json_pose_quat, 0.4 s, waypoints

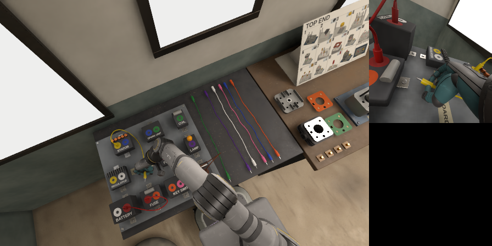R 476 291 17, -33 17 -93, 46 89 0, 2, tips 15 28 90, 15 48 91, 6 36 57. Base. Camera 282 130 901, 35 -11 -93, -45 -89 -6
{"arm": {"position": [0.476, 0.291, 0.017], "rotation": [0.186, -0.233, -0.953, -0.046], "gripper": 0.002, "thumb": [0.015, 0.028, 0.090], "index": [0.015, 0.048, 0.091], "middle": [0.006, 0.036, 0.057]}, "base": [0.000, 0.000, 0.000]}

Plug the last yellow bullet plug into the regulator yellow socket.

{"arm": {"position": [0.477, 0.291, 0.042], "gripper": 0.000, "thumb": [0.016, 0.032, 0.089], "index": [0.016, 0.044, 0.090], "middle": [0.006, 0.036, 0.055]}}
